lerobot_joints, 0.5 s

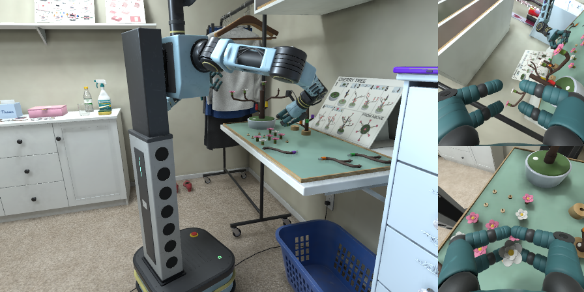R joints 54 79 -74 102 127 -62 3, 414 -255 904, -1 71 -71, 100 2 0, 0, tips 19 -6 108, 19 7 108, -19 12 110, -19 -12 110. L joints -9 18 24 121 116 -72 -39, 423 200 1096, 42 -89 17, -32 -33 -89, 20, tips 19 18 109, 19 -18 109, -19 -18 109, -19 19 109. Torso joints 710. Base. Camera -526 -1061 1168, 56 78 -29, 80 -59 -3
{"right_j1.pos": 54.2, "right_j2.pos": 78.9, "right_j3.pos": -74.2, "right_j4.pos": 101.6, "right_j5.pos": 126.9, "right_j6.pos": -61.8, "right_j7.pos": 2.7, "right_grip.pos": 0, "right_thumb_x.pos": 18.6, "right_thumb_y.pos": -6.3, "right_thumb_z.pos": 108.4, "right_index_x.pos": 18.6, "right_index_y.pos": 6.7, "right_index_z.pos": 108.3, "right_middle_x.pos": -18.6, "right_middle_y.pos": 11.6, "right_middle_z.pos": 109.8, "right_ring_x.pos": -18.6, "right_ring_y.pos": -11.6, "right_ring_z.pos": 109.9, "left_j1.pos": -9.5, "left_j2.pos": 18.5, "left_j3.pos": 23.7, "left_j4.pos": 120.9, "left_j5.pos": 115.9, "left_j6.pos": -72.4, "left_j7.pos": -39.2, "left_grip.pos": 18, "left_thumb_x.pos": 18.7, "left_thumb_y.pos": 18.2, "left_thumb_z.pos": 108.9, "left_index_x.pos": 18.6, "left_index_y.pos": -18.4, "left_index_z.pos": 109.0, "left_middle_x.pos": -18.6, "left_middle_y.pos": -18.5, "left_middle_z.pos": 109.0, "left_ring_x.pos": -18.6, "left_ring_y.pos": 18.7, "left_ring_z.pos": 108.9, "t1.pos": 709.7, "forward.pos": 0.0, "left.pos": 0.0, "turn_left.pos": 0.0}

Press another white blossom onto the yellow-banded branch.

{"right_j1.pos": 69.5, "right_j2.pos": 68.2, "right_j3.pos": -72.2, "right_j4.pos": 100.5, "right_j5.pos": 123.1, "right_j6.pos": -68.8, "right_j7.pos": 21.6, "right_grip.pos": 1, "right_thumb_x.pos": 18.6, "right_thumb_y.pos": -5.1, "right_thumb_z.pos": 107.7, "right_index_x.pos": 18.6, "right_index_y.pos": 4.9, "right_index_z.pos": 106.8, "right_middle_x.pos": -18.6, "right_middle_y.pos": 6.8, "right_middle_z.pos": 107.2, "right_ring_x.pos": -18.6, "right_ring_y.pos": -6.6, "right_ring_z.pos": 107.2, "left_j1.pos": -9.5, "left_j2.pos": 18.5, "left_j3.pos": 23.7, "left_j4.pos": 120.9, "left_j5.pos": 115.9, "left_j6.pos": -72.4, "left_j7.pos": -39.1, "left_grip.pos": 18, "left_thumb_x.pos": 18.7, "left_thumb_y.pos": 18.3, "left_thumb_z.pos": 108.9, "left_index_x.pos": 18.6, "left_index_y.pos": -19.0, "left_index_z.pos": 108.9, "left_middle_x.pos": -18.6, "left_middle_y.pos": -18.6, "left_middle_z.pos": 108.8, "left_ring_x.pos": -18.6, "left_ring_y.pos": 18.9, "left_ring_z.pos": 108.4, "t1.pos": 709.4, "forward.pos": 0.0, "left.pos": -0.1, "turn_left.pos": 0.0}
